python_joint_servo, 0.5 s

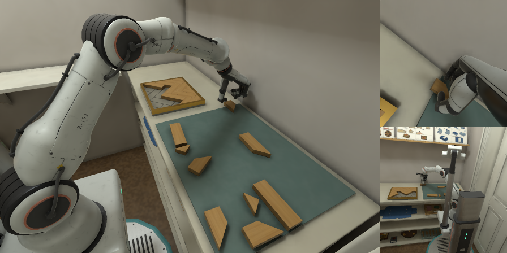R joints -27 39 71 -33 44 25, 771 333 883, 0 0 -100, 100 9 0, 26, tips 23 34 154, 23 100 156, 9 62 105, -14 57 94, -30 56 84. Torso joints 404. Base. Camera 272 -312 1326, 31 73 -61, 92 -39 0
arm.servo_j([-0.477, 0.675, 1.236, -0.582, 0.764, 0.429])
arm.gripper.move(0.026)
arm.move_thumb(0.023, 0.034, 0.154)
arm.move_index(0.023, 0.100, 0.156)
arm.move_middle(0.009, 0.062, 0.105)
arm.move_ring(-0.014, 0.057, 0.094)
arm.move_little(-0.030, 0.056, 0.084)
torso.move(0.404)
base.move(0.000, 0.000, 0.000)

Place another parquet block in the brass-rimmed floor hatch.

arm.servo_j([-0.478, 0.695, 1.233, -0.599, 0.752, 0.488])
arm.move_little(-0.031, 0.056, 0.084)
